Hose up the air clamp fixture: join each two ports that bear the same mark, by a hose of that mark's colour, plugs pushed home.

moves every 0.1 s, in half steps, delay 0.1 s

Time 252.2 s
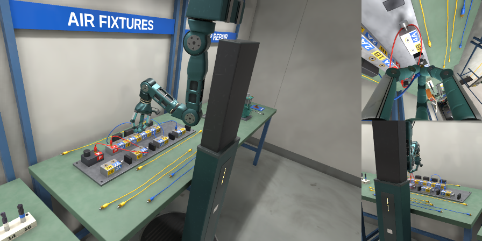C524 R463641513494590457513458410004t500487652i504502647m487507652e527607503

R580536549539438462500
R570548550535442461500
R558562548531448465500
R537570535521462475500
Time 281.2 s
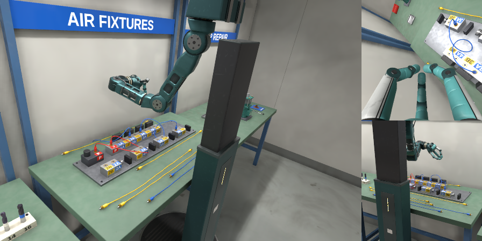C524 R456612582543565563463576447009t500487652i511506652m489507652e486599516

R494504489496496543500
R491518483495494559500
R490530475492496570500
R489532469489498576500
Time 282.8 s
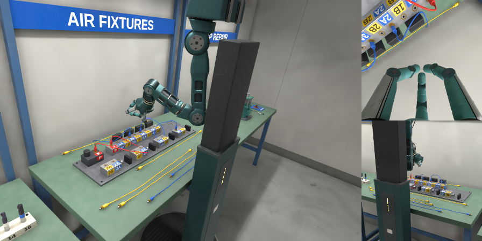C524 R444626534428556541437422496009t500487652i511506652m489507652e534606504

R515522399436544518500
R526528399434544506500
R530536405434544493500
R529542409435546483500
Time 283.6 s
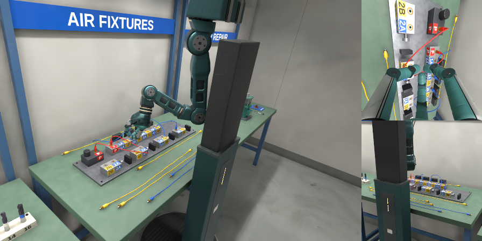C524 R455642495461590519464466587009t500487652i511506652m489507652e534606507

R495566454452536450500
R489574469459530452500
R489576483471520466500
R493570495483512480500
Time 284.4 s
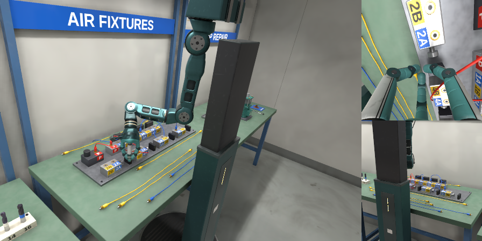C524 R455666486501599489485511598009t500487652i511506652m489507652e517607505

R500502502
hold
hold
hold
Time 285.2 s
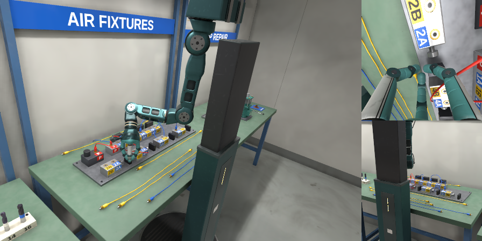C524 R455667486501599489485511598009t500487652i511506652m489507652e517607506

hold
hold
hold
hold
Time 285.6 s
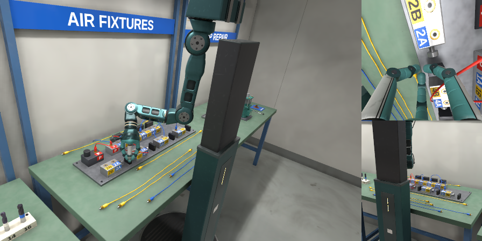C524 R455667486501599489485511598009t500487652i511506652m489507652e517607505

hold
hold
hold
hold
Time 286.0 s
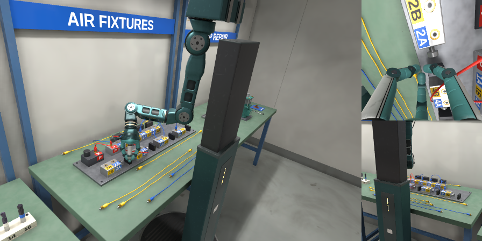C524 R455667486501599489485511598009t500487652i511506652m489507652e517607505

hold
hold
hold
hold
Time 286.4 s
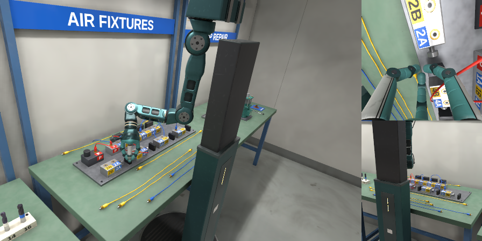C524 R455667486501599489485511598009t500487652i511506652m489507652e517607505

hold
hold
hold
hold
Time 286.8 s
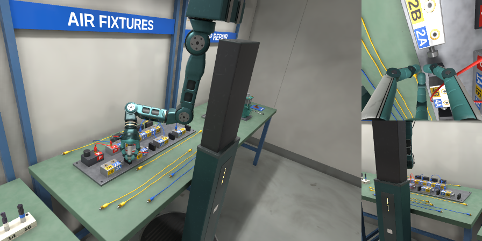C524 R455667486501599489485511598009t500487652i511506652m489507652e517607505

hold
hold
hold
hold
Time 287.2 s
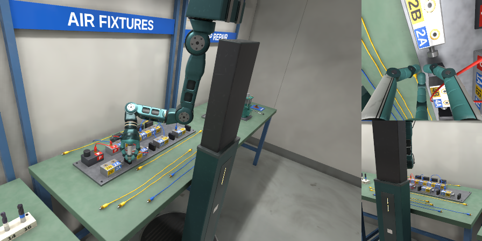C524 R455667486501599489485511598009t500487652i511506652m489507652e517607505

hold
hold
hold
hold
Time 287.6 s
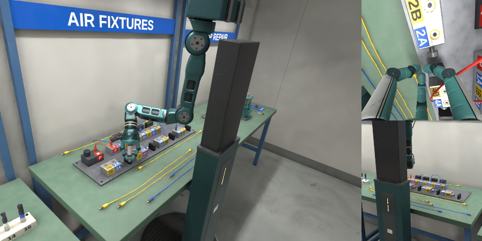C524 R455667486501599489485511598009t500487652i511506652m489507652e517607505

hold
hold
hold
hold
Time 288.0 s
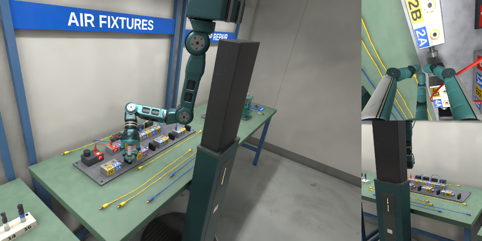C524 R455667486501599489485511598009t500487652i511506652m489507652e517607505

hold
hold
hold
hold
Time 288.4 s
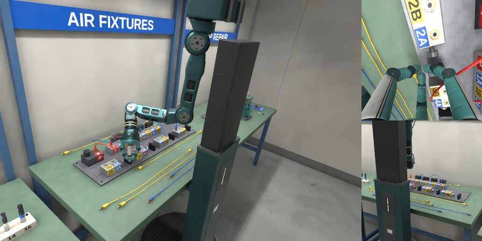C524 R455667486501599489485511598009t500487652i511506652m489507652e517607505

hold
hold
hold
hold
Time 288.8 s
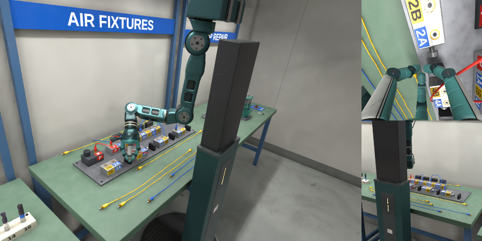C524 R455667486501599489485511598009t500487652i511506652m489507652e517607505

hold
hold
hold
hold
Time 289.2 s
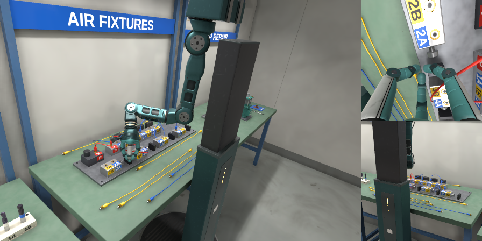C524 R455667486501599489485511598009t500487652i511506652m489507652e517607505

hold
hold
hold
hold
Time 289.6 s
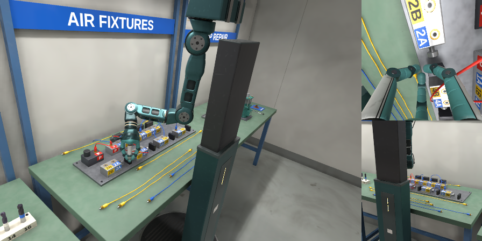C524 R455667486501599489485511598009t500487652i511506652m489507652e517607505

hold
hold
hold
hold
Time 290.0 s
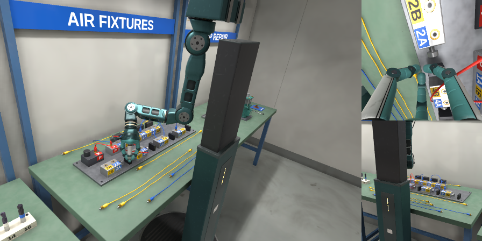C524 R455667486501599489485511598009t500487652i511506652m489507652e517607505

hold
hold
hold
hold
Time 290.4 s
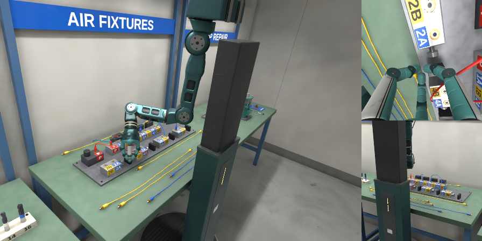C524 R455667486501599489485511598009t500487652i511506652m489507652e517607505

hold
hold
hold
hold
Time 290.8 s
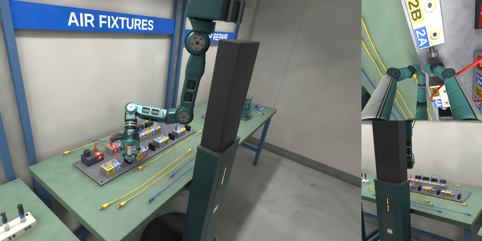C524 R455667486501599489485511598009t500487652i511506652m489507652e517607505

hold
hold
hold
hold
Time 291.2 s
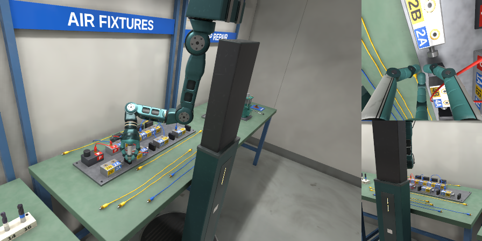C524 R455667486501599489485511598009t500487652i511506652m489507652e517607505

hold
R500474500t500496500i504502500m497502500
R498446500500500502500t500491500i509505500m492505500
R494422501505498507500t500491500m492505500
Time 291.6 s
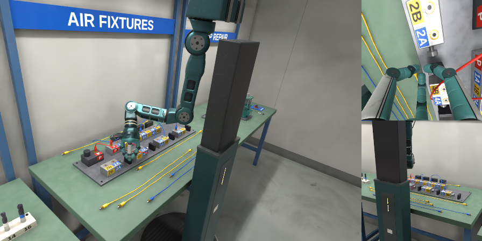C524 R455663486501599489485511598013t500485652i512507652m487507652e517607505

R486416502511492517500
R471428508521482533500t500497500
R454448517531470548500
R443460527538460553500
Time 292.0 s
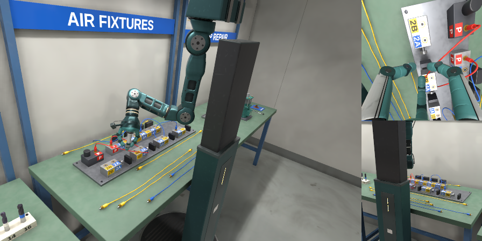C524 R450648487484599499476497597029t500477652i520511652m480511652e518607505

R438466535542454550500
R438470544545450544500
R436470546544448540500
R433470550545444534500
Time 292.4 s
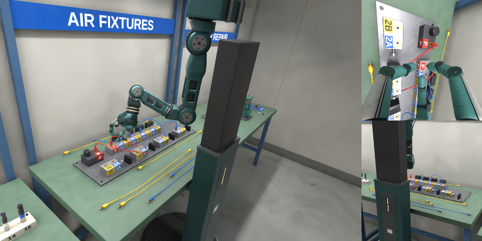C524 R436641496448584515453458578029t500477652i520511652m480511652e519607505

R433472554549442529500
R433476556550442521500
R434482558548440513500
R434490560549438503500
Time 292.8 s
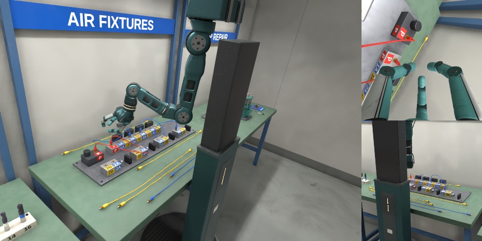C524 R421635507427567514440428535029t500477652i520511652m480511652e515607505

R440498561550438495500
R444506561549438487500
R452510558547440477500
R459516552544442469500
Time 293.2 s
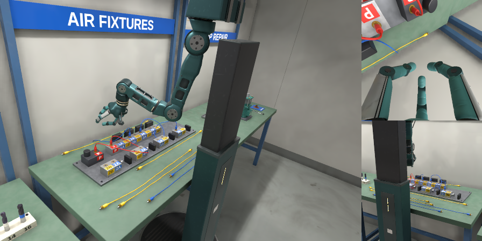C524 R409635519426568504433428481029t500477652i520511652m480511652e503606507

R469520547541444462500
R481528539540448454500
R494536529537452450500
R514560512531458449500
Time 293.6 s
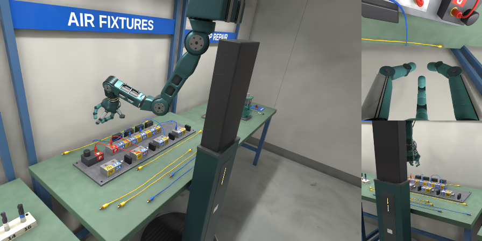C524 R404640529448585501434460437029t500477652i520511652m480511652e487600509

R530582500526468454500
R528588496518480469500
R516578498510490484500
R506556499
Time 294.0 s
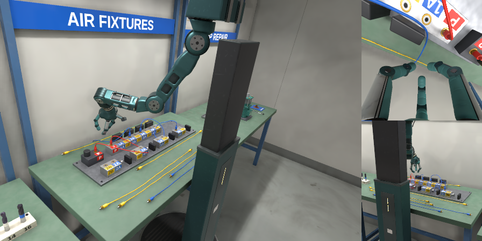C524 R409657529473596508442490419029t500477652i520511652m480511652e480597508

R502536500
R500520500
R500510500
hold
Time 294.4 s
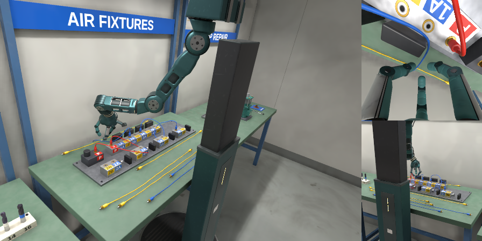C524 R409664530474596508442491419029t500477652i520511652m480511652e479597507

hold
hold
hold
hold
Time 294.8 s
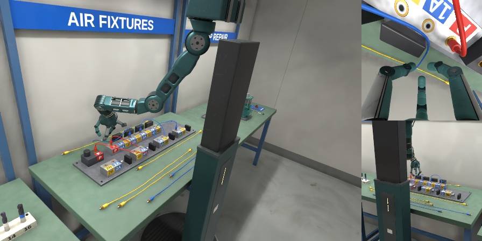C524 R409664529473596508442491419029t500477652i520511652m480511652e479597507

hold
hold
hold
hold
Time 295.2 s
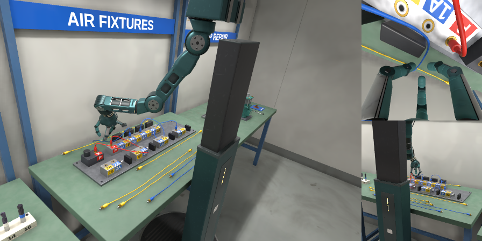C524 R409664529473596508442491419029t500477652i520511652m480511652e479597507

hold
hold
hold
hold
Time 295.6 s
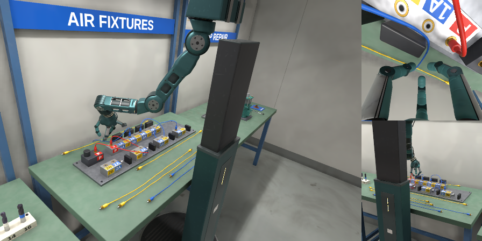C524 R409664530473596508442491419029t500477652i520511652m480511652e479597507

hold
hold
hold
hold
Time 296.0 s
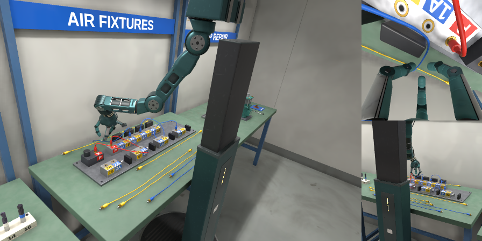C524 R409664529473596508442491419029t500477652i520511652m480511652e479597507

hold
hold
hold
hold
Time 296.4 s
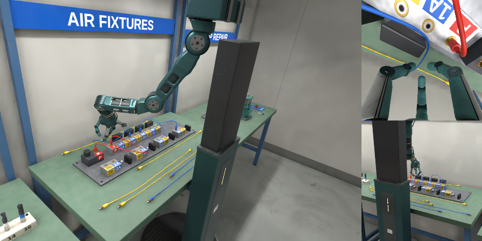C524 R409664529473596508442491419029t500477652i520511652m480511652e479597507

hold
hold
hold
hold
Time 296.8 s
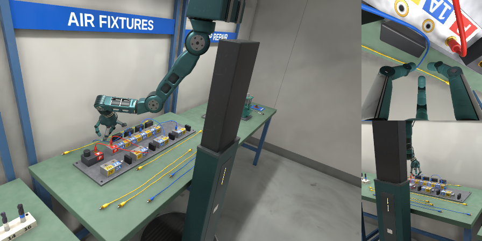C524 R409664530473596508442491419029t500477652i520511652m480511652e479597507

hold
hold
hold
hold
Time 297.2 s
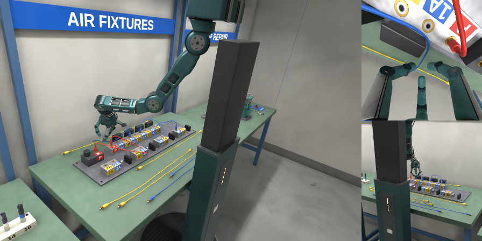C524 R409664529473596508442491419029t500477652i520511652m480511652e479597507

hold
R494508503500486498500
R489518508499472494500
R487524510499464492500
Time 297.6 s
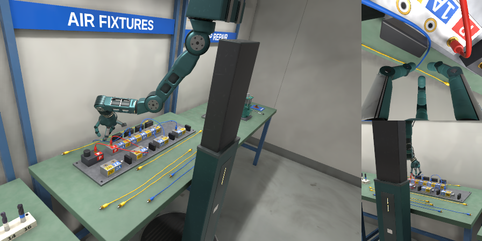C524 R408665530474596506447491416029t500477652i520511652m480511652e479597507

R487524508499464494500
R485522508499464494500
R485522508499468494500
R483528509501480496500
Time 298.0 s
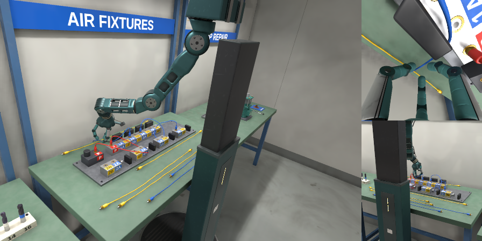C524 R405670531478598499470493405029t500477652i520511652m480511652e477595509

R485534506
R488532504
R496524503
R500512500
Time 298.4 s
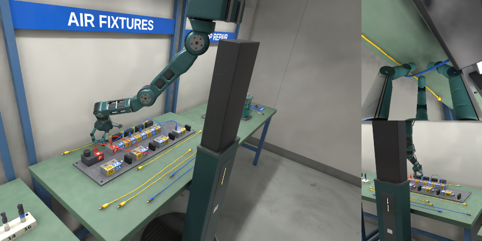C524 R403677532480598499476494403029t500477652i520511652m480511652e470591510

hold
hold
hold
hold
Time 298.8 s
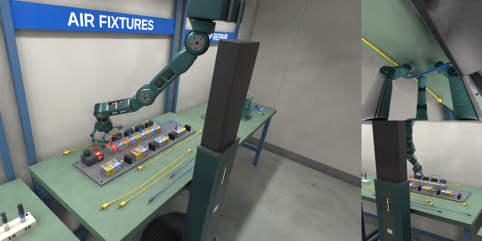C524 R403677532480598499476494403029t500477652i520511652m480511652e469590510

hold
hold
hold
hold
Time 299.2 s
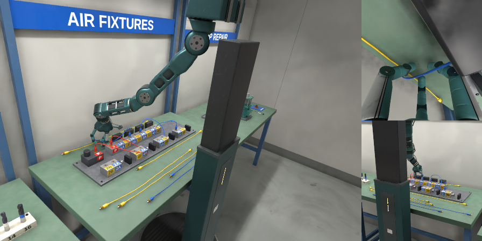C524 R403678532480598499476494403029t500477652i520511652m480511652e469590510

hold
hold
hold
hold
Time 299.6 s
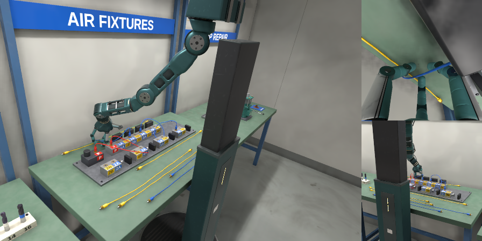C524 R403678532480598499476494403029t500477652i520511652m480511652e469590510

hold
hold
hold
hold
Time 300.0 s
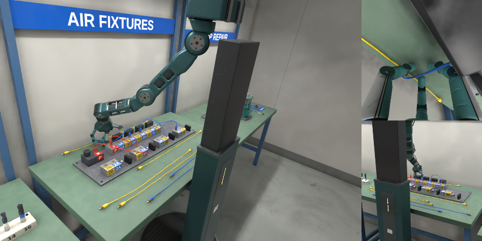C524 R403678532480598499476494403029t500477652i520511652m480511652e469590510

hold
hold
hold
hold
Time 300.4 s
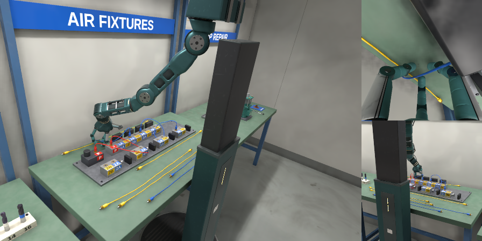C524 R403678532480598499476494403029t500477652i520511652m480511652e469590510

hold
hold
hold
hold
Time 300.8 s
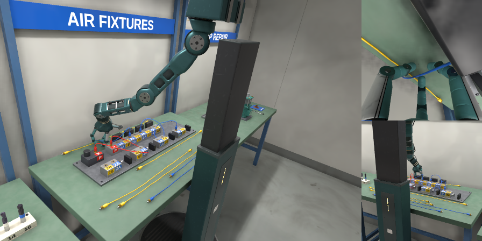C524 R403678532480598499476494403029t500477652i520511652m480511652e469590510

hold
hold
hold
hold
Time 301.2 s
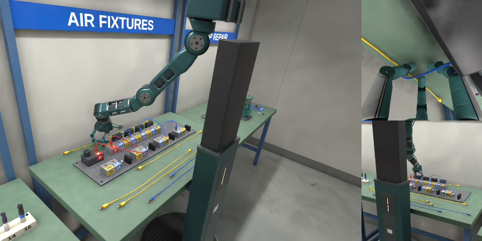C524 R403678532480598499476494403029t500477652i520511652m480511652e469590510

Rt500505500i496498500m504498500
hold
Rt500505500i496498500m504498500
Rt500505500i496498500m504497500
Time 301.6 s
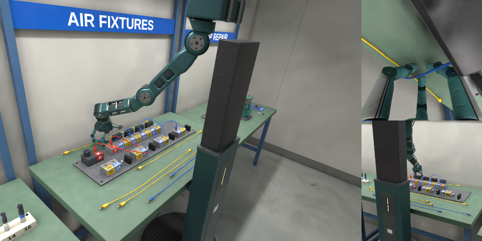C524 R403678532480598499476494403022t500481652i517510652m483510653e469590510

Rt500505500i496498500m504497500
Rt500505500i496498500m504497500
Rt500505500i496497500m505497500
Rt500504500i496497500m505497500
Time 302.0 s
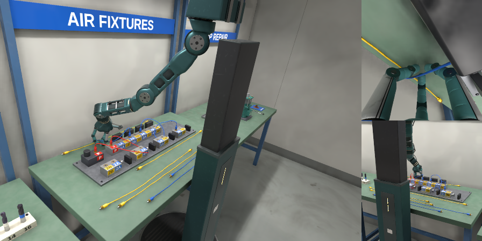C524 R403678532480598499476494403012t500486653i513508653m487507653e469590510

Rt500501499i498499499m502499499
Rt500505498i494496497m506496497
R500494500t500501500i499499500m501499500
R498482502t500503499i496498498m505497498
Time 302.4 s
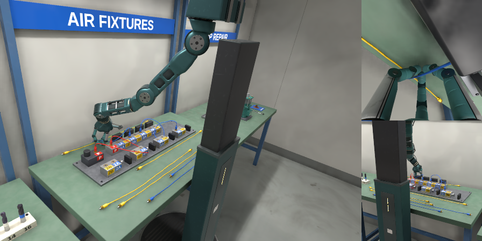C524 R403677532480598499476494403002t500491651i508505651m492504651e469590510

R496470503t500505498i494496497m507496497
R497462505t500499501i500500501m499501501
R495458505t500499501m498501501
R489456508502500502500
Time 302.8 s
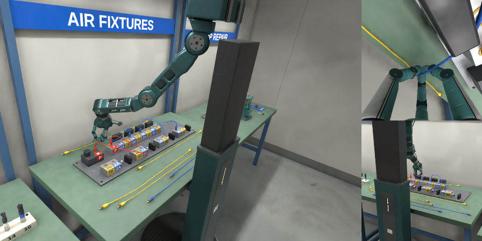C524 R402671533480598499475494403001t500491652i508505652m493504652e471592510

R483454511505500503500
R478450513507500503500
R476448514508500503500
R476446514508500503500
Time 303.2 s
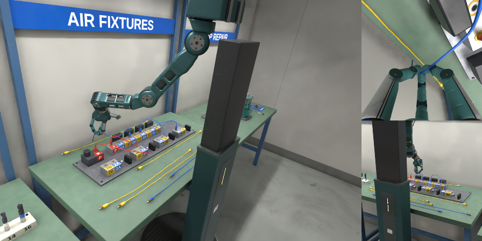C524 R399661535478597502475497403003t500490653i509505653m492505652e472592510

R477446511507500503500
R479444507507502503500
R482444503507502503500
R484444498506500501500
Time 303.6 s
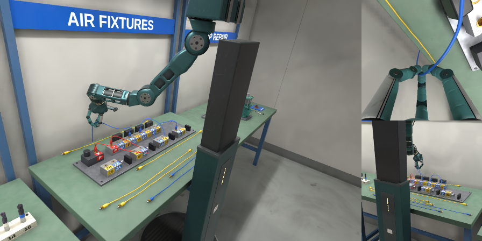C524 R394649537476597508475501403003t500490653i508505653m491505652e470590510

R485446494504498499500
R486448490504496499500
R488454486504496497500
R486458484504496497500
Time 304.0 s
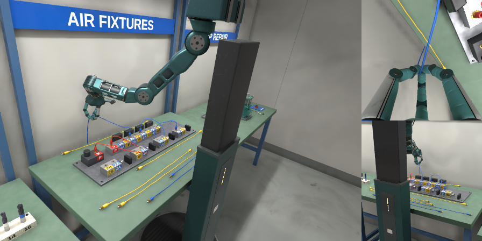C524 R391639536475596510476504403003t500490653i508505653m491505653e467589509

R484460484502496498500
R486464484502496498500
R488472488
R493484493t500502499
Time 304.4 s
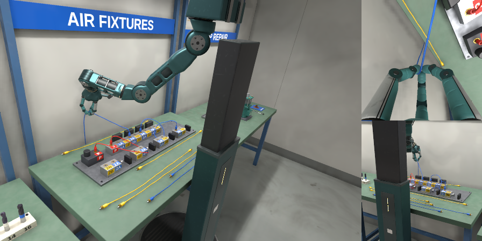C524 R389631533477597511479506402004t500489653i508505653m492505652e464586507

hold
Rt500503498
Rt500504498
hold
